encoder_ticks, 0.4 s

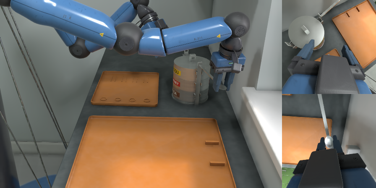R joints 7 60 45 12 -107 -98, 719 -249 1002, -2 21 -98, 100 8 0, 28. L joints -12 22 113 24 -101 -26, 585 15 1036, 41 -49 -77, -77 -64 0, 94. Torso joints 666. Base. Camera 324 -1234 1494, 12 88 -45, 99 -13 0
2128,2725,2559,2188,835,931,28,1908,2304,3329,2318,902,1751,94,666,0,0,2048

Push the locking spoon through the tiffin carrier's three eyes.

2118,2720,2570,2190,831,943,0,1908,2304,3329,2317,902,1751,94,666,0,0,2048
